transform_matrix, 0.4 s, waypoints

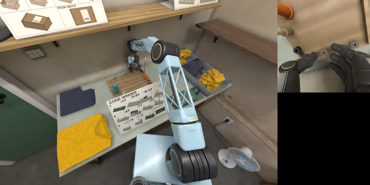R 880 335 836, 0 -2 -100, -16 99 -2, 34, tips 0 -30 175, 30 28 178, 0 28 178, -30 28 178. Base. Camera 13 210 1595, 59 5 -81, 9 -100 0
matrix: -0.987 -0.162 0.001 0.880 -0.162 0.987 -0.018 0.335 0.002 -0.018 -1.000 0.836; gripper: 0.034; thumb: 0.000 -0.030 0.175; index: 0.030 0.028 0.178; middle: 0.000 0.028 0.178; ring: -0.030 0.028 0.178
base: 0.000 0.000 0.000

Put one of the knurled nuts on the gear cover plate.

matrix: -0.987 -0.163 -0.002 0.880 -0.163 0.987 -0.010 0.336 0.004 -0.010 -1.000 0.816; thumb: 0.000 -0.030 0.176
